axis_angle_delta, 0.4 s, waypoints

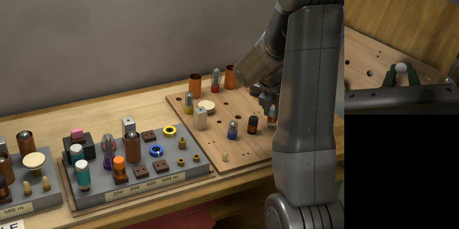R 438 -258 877, 14 -32 -94, -92 -39 0, 24. Base. Camera -268 468 1575, 70 -40 -59, -49 -87 1

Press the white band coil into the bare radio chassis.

position: -0.2 3.6 7.0; rotation: -0.05 1.00 0.02 0.1; gripper: 0.0
